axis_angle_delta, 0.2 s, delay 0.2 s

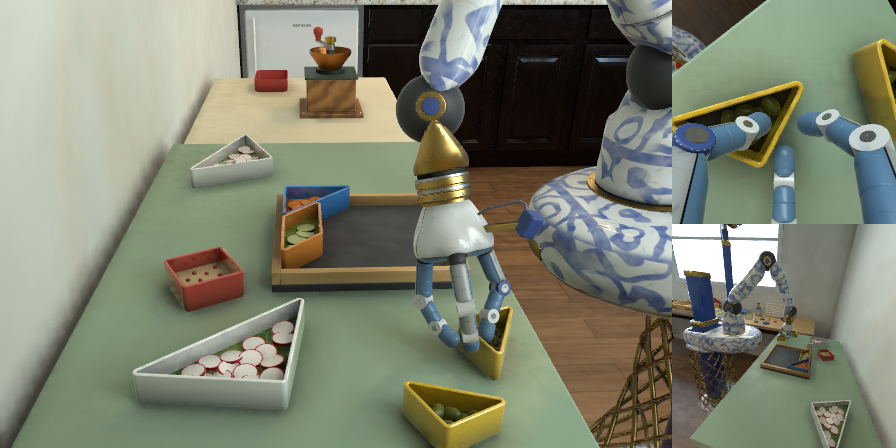R 370 247 36, -16 38 -91, 93 38 -1, 25, tips 0 -20 147, 18 10 147, -17 10 146. Base. Camera 553 842 459, -5 -90 -43, -100 6 1

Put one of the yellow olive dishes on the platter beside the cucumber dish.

position: 0.0 -0.1 -0.5; rotation: 0.19 -0.93 -0.31 0.2; gripper: 1.9; thumb: 0.0 0.4 -0.1; index: -0.4 -0.2 0.0; middle: 0.3 -0.2 0.0
base: 0.0 0.0 0.0
